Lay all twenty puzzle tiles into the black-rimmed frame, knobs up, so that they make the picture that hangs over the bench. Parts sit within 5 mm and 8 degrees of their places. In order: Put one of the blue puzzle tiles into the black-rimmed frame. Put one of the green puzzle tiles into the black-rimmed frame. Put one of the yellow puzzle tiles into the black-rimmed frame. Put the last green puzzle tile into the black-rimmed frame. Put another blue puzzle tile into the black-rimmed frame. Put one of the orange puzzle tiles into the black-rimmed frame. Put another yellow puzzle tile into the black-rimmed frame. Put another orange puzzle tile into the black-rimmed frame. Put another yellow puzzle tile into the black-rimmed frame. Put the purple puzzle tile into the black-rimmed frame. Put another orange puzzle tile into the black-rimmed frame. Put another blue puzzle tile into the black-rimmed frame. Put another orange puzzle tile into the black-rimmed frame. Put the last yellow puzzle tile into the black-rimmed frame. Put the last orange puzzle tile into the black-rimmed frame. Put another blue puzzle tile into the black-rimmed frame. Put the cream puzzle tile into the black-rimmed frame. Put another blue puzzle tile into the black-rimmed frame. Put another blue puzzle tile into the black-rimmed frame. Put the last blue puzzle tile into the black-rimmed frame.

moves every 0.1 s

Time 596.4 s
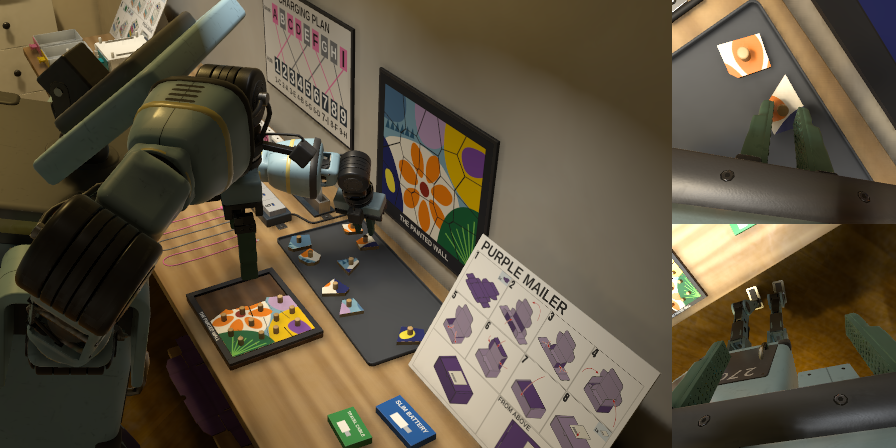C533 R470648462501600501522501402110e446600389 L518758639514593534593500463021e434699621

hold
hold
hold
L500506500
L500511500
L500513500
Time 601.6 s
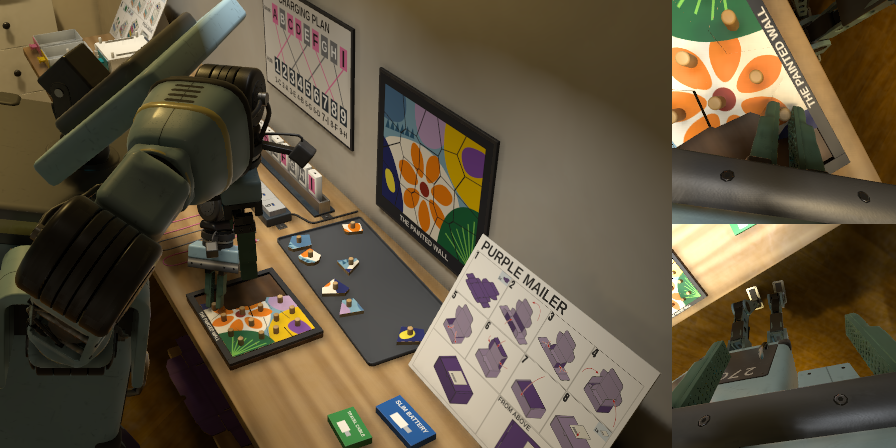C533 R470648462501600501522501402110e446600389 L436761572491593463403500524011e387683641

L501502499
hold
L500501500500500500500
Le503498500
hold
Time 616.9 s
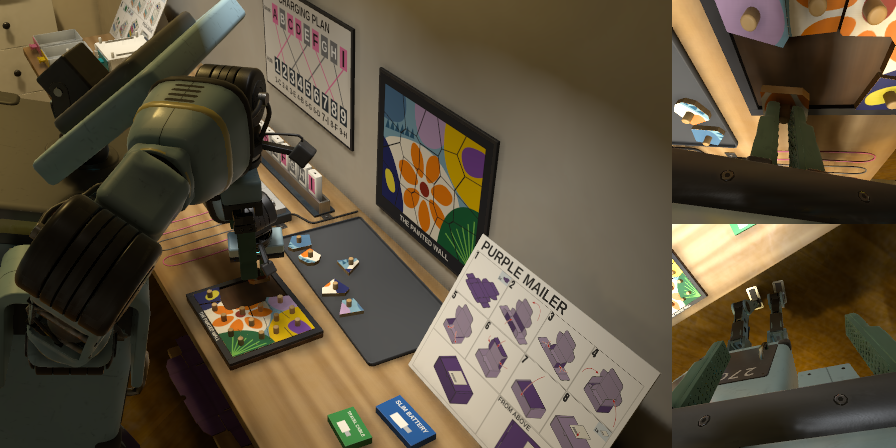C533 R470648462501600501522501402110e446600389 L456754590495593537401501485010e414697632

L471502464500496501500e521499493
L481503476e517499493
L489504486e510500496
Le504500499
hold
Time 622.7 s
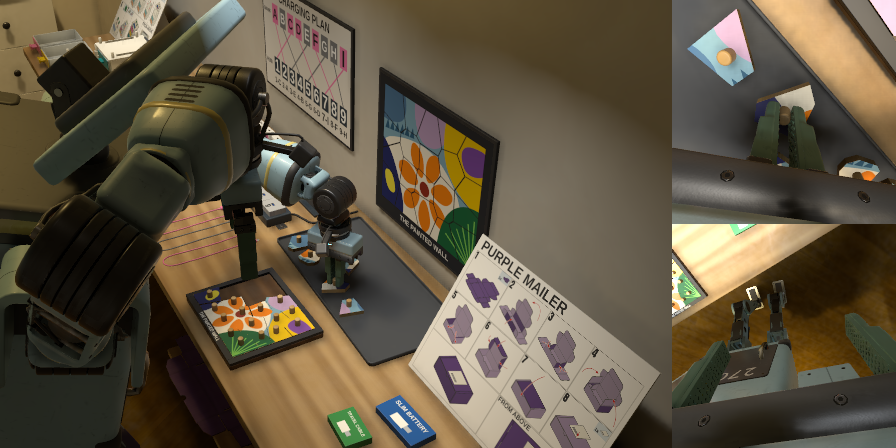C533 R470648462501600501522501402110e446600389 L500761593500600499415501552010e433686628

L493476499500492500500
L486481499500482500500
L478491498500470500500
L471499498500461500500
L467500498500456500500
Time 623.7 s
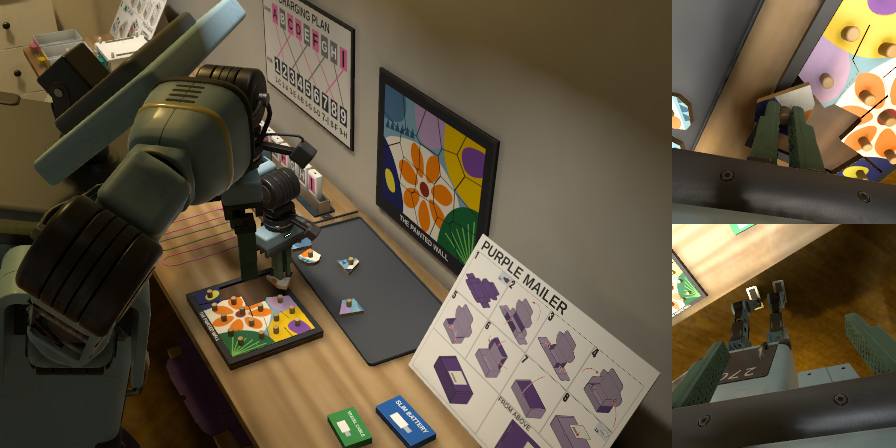C533 R470648462501600501522501402110e446600389 L469754591501600500434501425010e412683638

L465499497499453500500
L464501497499452501500
L465501497500452500500
L466501497500454500500
L468500497499457500500
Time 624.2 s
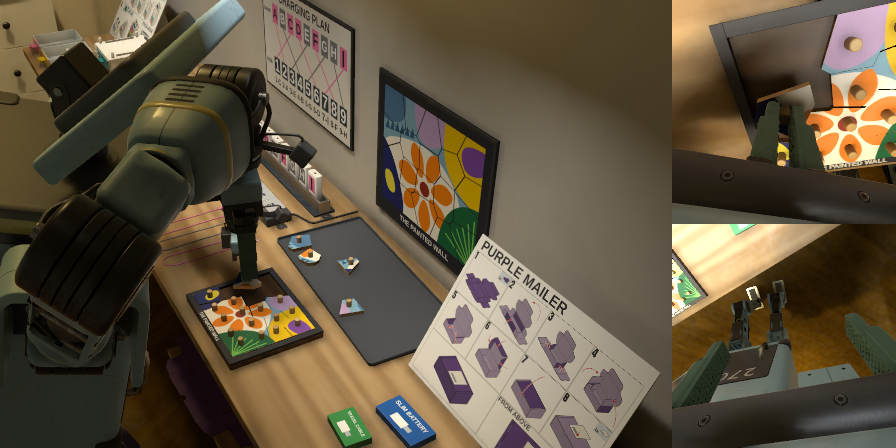C533 R470648462501600501522501402110e446600389 L450754589500600500516500401010e398681641

L475501498499465500500
L483503499500477500500
L491503499500487500500
L497502500
hold
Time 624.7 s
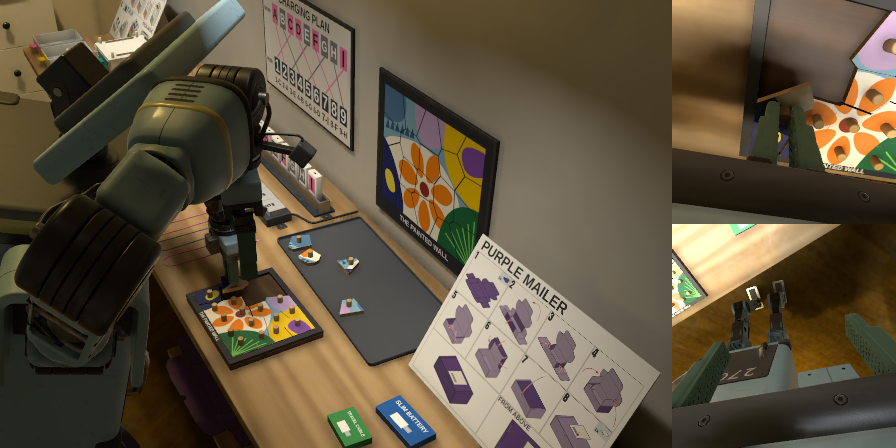C533 R470648462501600501522501402110e446600389 L444755589500600499545499411010e392679642

hold
hold
L499506500
L499512500
L500514500
L500511500
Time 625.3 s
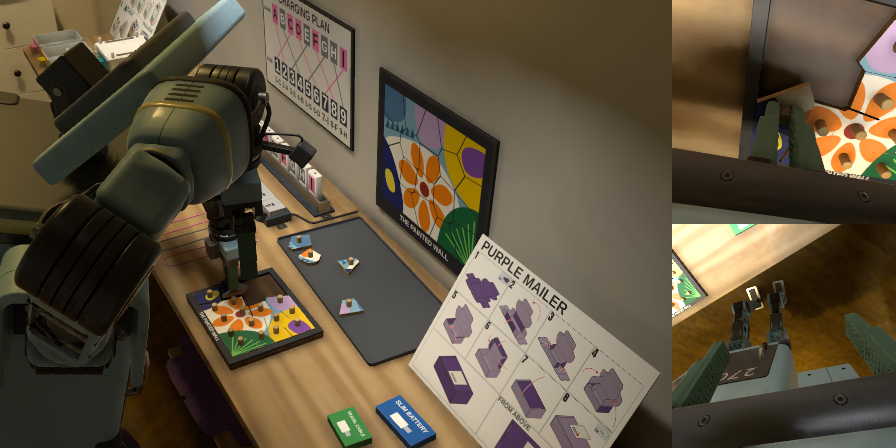C533 R470648462501600501522501402110e446600389 L444760589500600500545500411010e392680642

L498507500
L496504500
L496503500
L497503499
hold
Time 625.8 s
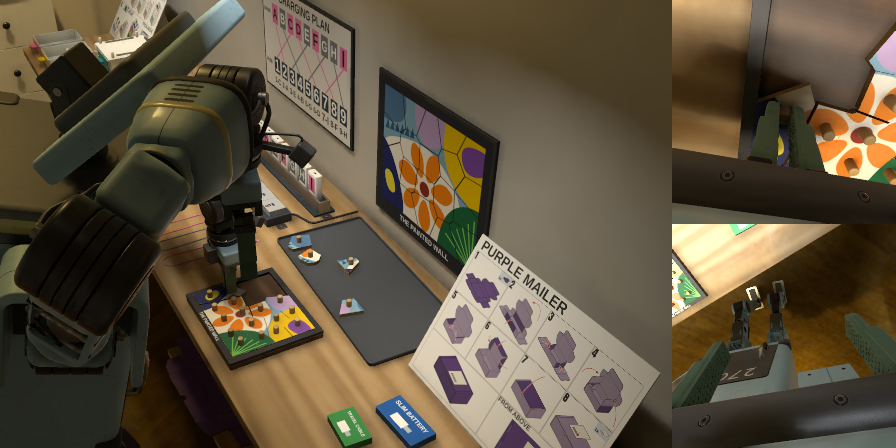C533 R470648462501600501522501402110e446600389 L442762589501600499545499411010e392681642

hold
hold
L499501500500500500510
hold
hold
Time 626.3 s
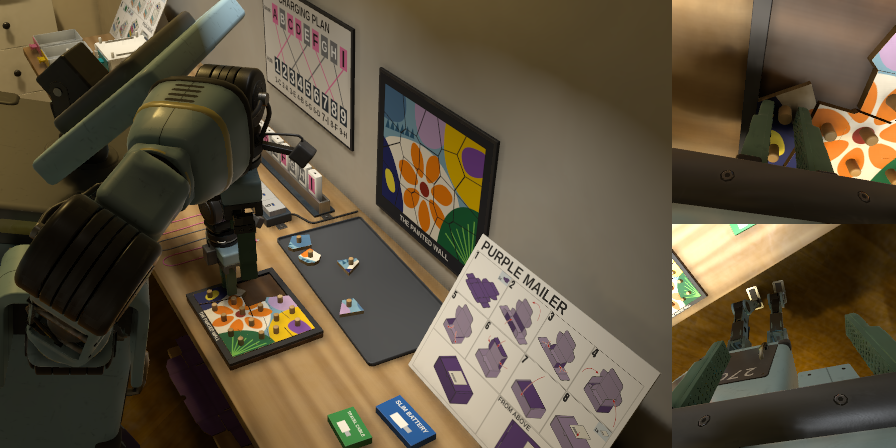C533 R470648462501600501522501402110e446600389 L442762589501600499545499411020e392681642

hold
L500498499
L500491499
L501484501500501500500
L505483504500506500500
L510487508500512500500
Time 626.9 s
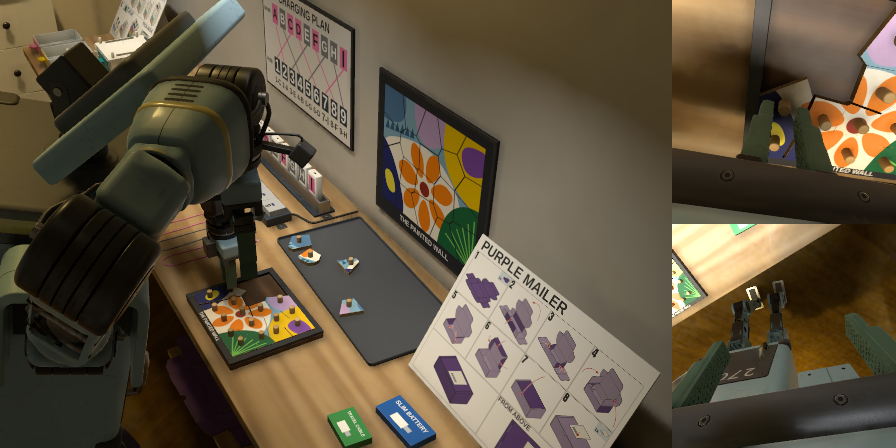C533 R470648462501600501522501402110e446600389 L443757589501600500541499409020e391679642

L519493516500524501500e507494501
L528498523500535501500
L533500526500541500500
L533500527500543500500
L534499528500543500500
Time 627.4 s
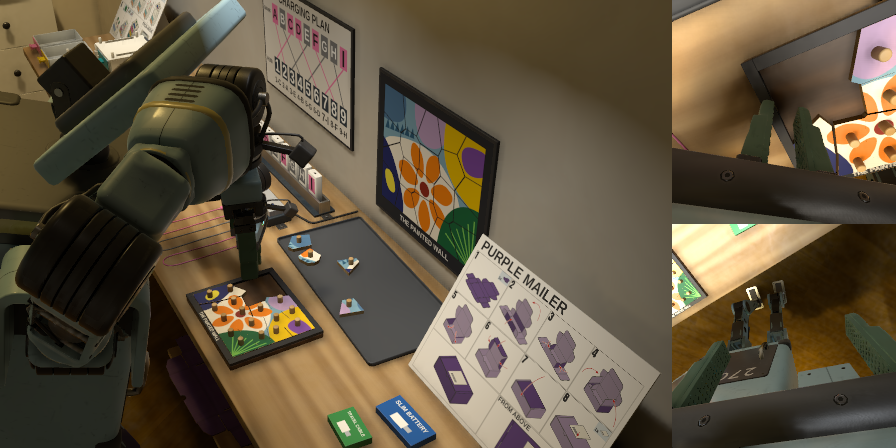C533 R470648462501600501522501402110e446600389 L457755601500600499480499402020e396678642

L535499528501544500500
L534500528501544500500
L534500527500544500500
L534500527500544500500e521501496
L533500527500542499500e522500496
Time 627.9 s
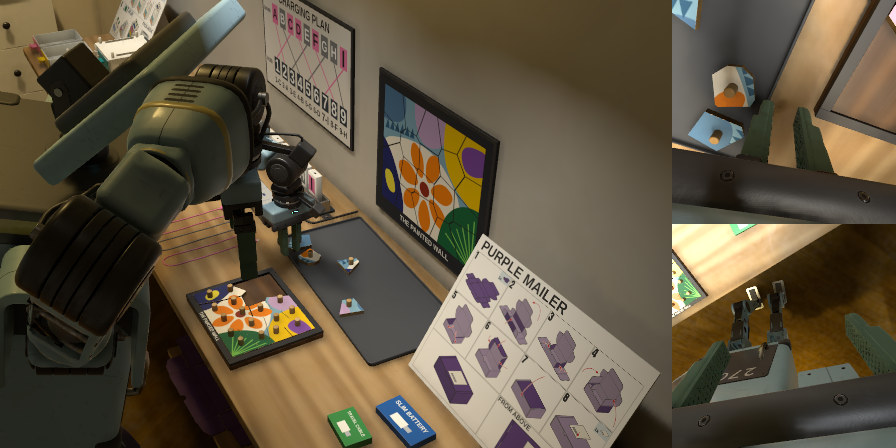C533 R470648462501600501522501402110e446600389 L474755614500600499419499441020e406680640

L528503523500536499500
L518511515501525500500
L511512509501515500500
L504508504
L501502501
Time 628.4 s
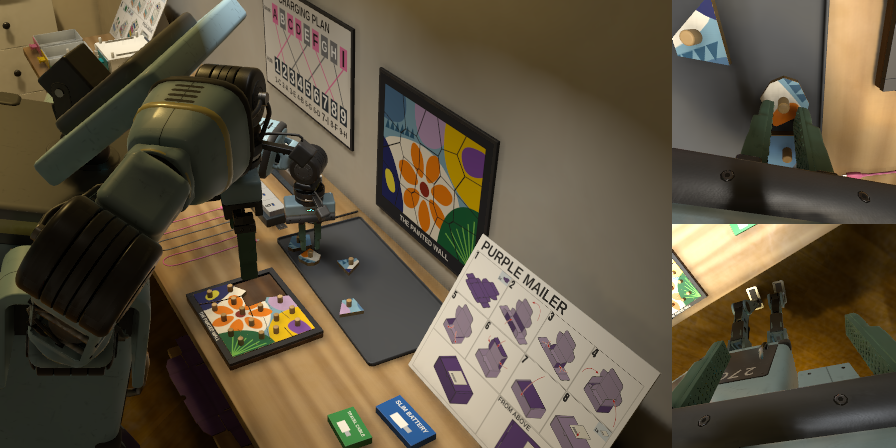C533 R470648462501600501522501402110e446600389 L485759624499600499401499486020e413682638

hold
hold
L500505500
L500510500
L500512500
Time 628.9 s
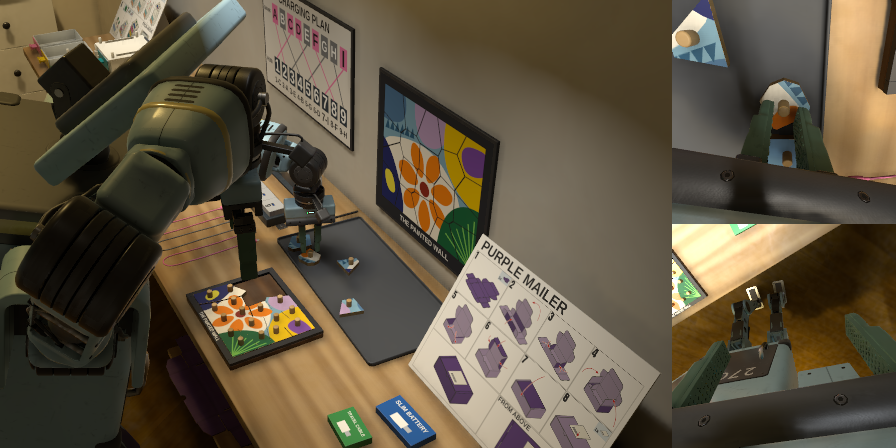C533 R470648462501600501522501402110e446600389 L485761623500600500401500486020e414683638

L500511500
hold
L500502500
hold
hold
L500500500500500499493
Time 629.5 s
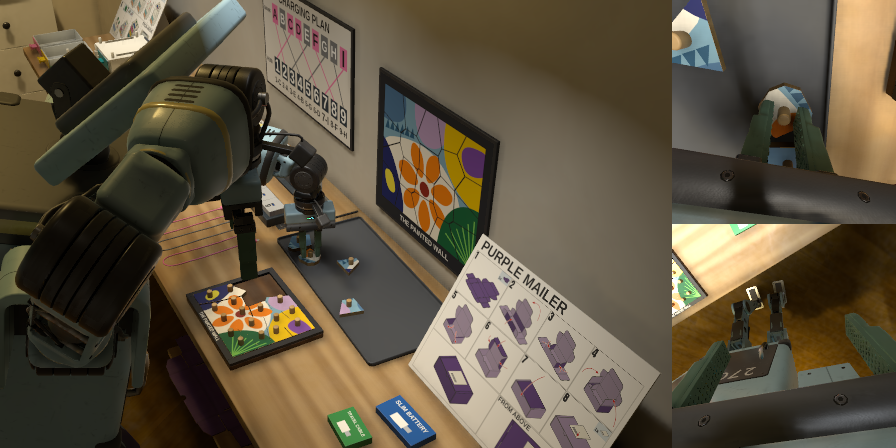C533 R470648462501600501522501402110e446600389 L485764623500600500401500485020e414684637

hold
L500500500500500500495
hold
L500500500500500500496
hold
L500498500500500500496
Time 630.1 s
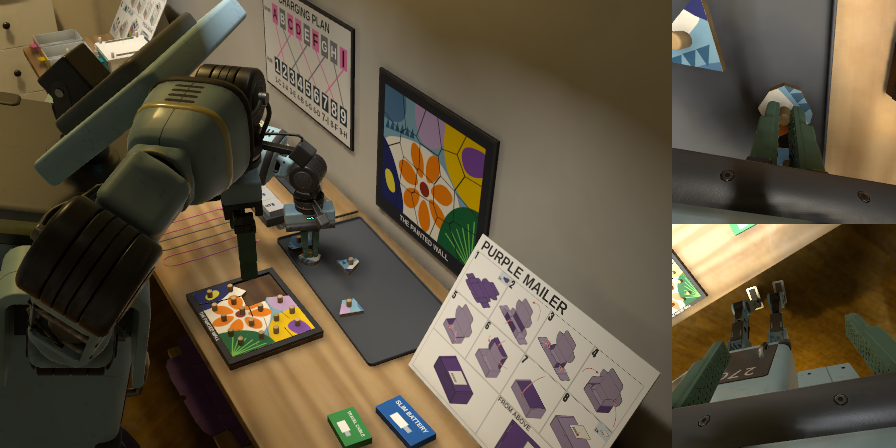C533 R470648462501600501522501402110e446600389 L485764623500600500401500485011e414684638

L500491500
L500483500500499500500
L498478497500495500500
L495478494500488500500
L491486489500477500500
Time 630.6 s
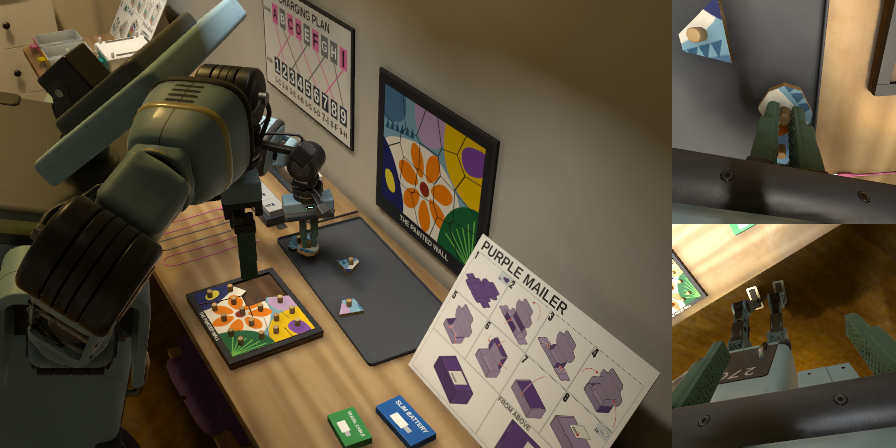C533 R470648462501600501522501402110e446600389 L485756622501600500403501477011e411681639

L488495484500467500500
L485500479500460501500
L484500478500457501500e493498502
L483500478500455500500e493497502
L483500478500455500500
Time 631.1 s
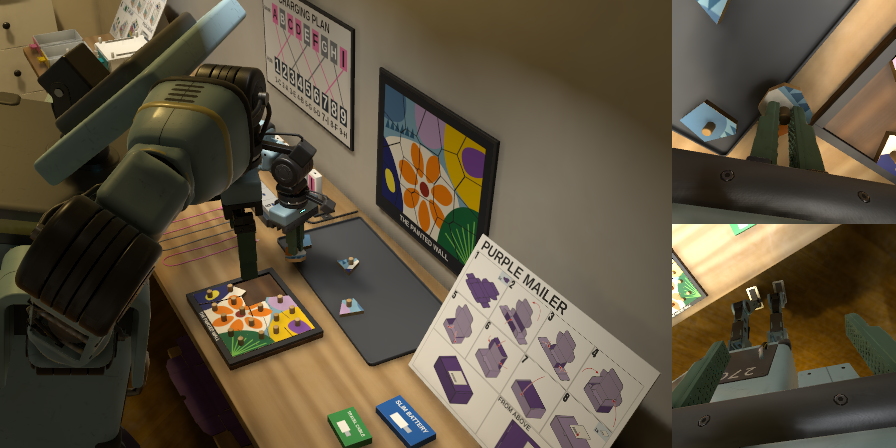C533 R470648462501600501522501402110e446600389 L477754612500600501443500418011e407680640

L483501478499455500500
L484500479499455500500
L483500478500455500500
L483500478500455500500
L484501478499455500500
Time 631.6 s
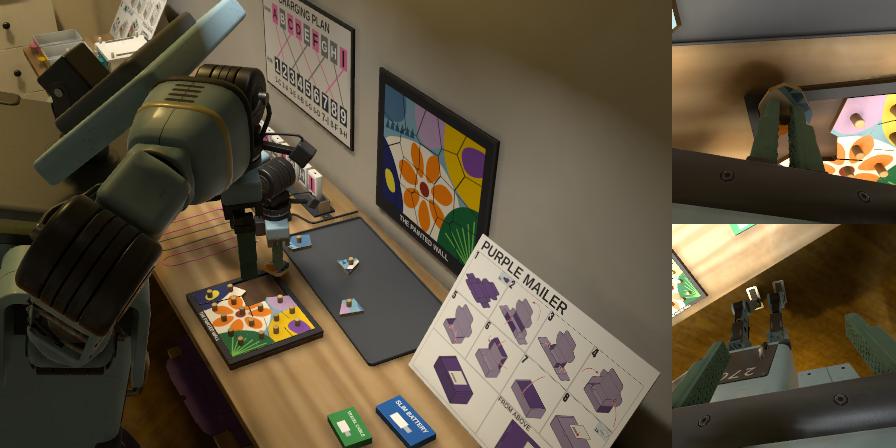C533 R470648462501600501522501402110e446600389 L468754601500600500515500401011e404682640

L484501478499455500500
L484500478500455500500e499503499
L484500478500455500500e500503499
L485500479499458500500e499504499
L486501481499463500500
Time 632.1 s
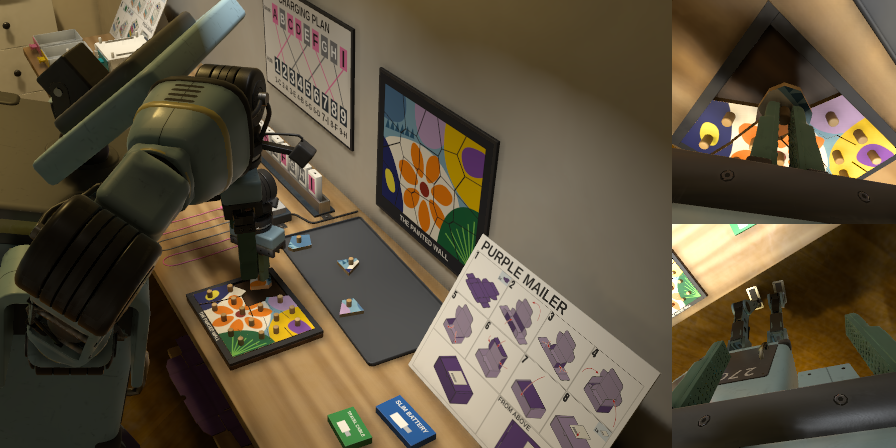C533 R470648462501600501522501402110e446600389 L459754588500600499588500452011e403684640

L490502487500472500500
L494503492500482500500
L497503496500492500500
L499501499
hold
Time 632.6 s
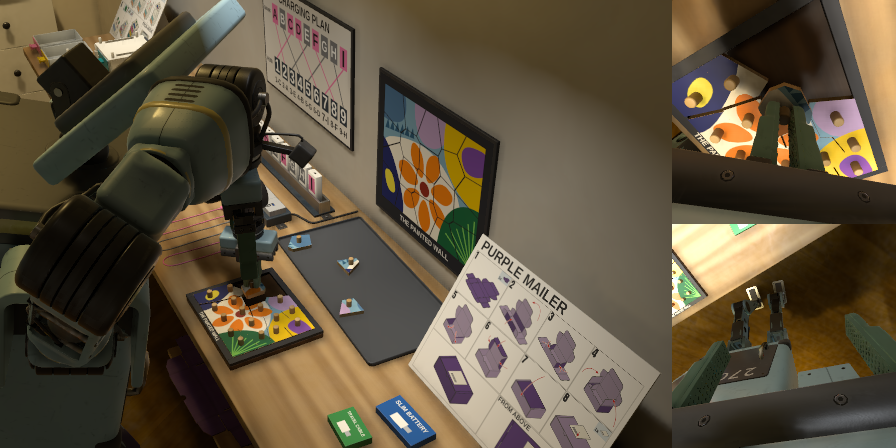C533 R470648462501600501522501402110e446600389 L455755584500600499598500479011e403686639

hold
L500506500
L500512500
L500514500
L500511500
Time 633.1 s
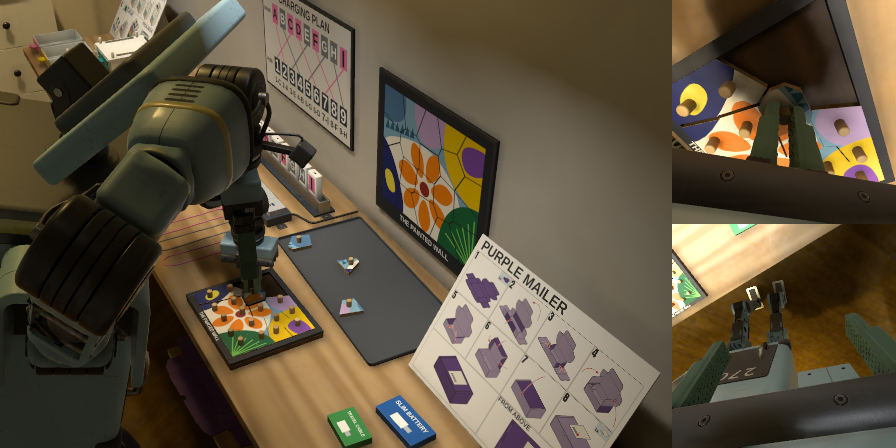C533 R470648462501600501522501402110e446600389 L455759584500600499598500479011e403688639

L499507499
L498504499
L499503498500499500500
L501503498
hold
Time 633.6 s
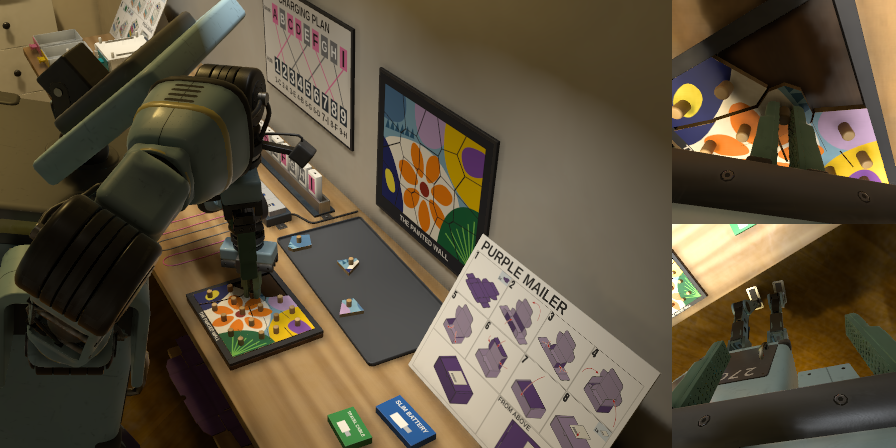C533 R470648462501600501522501402110e446600389 L455762583500600499598500480011e403690638

hold
hold
L500500500500500500510
hold
hold
hold
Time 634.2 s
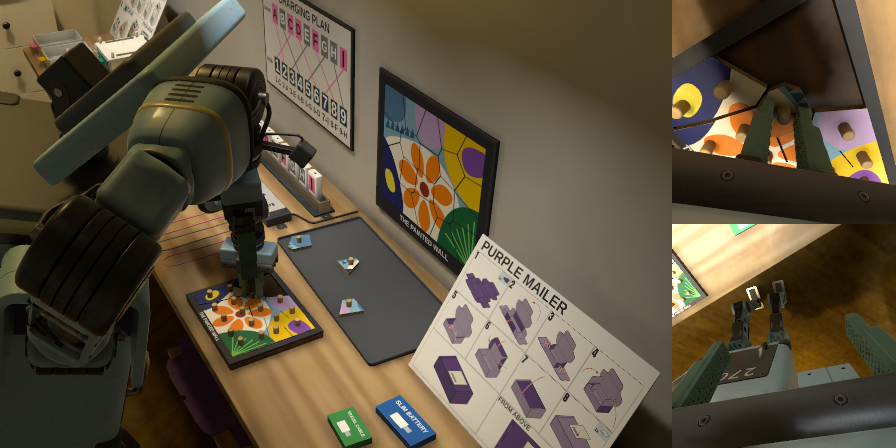C533 R470648462501600501522501402110e446600389 L455762583500600499598500480021e403690638

L500495500
L500487500
L504483502500501500500
L510485506500502500500
L522491514500504500500
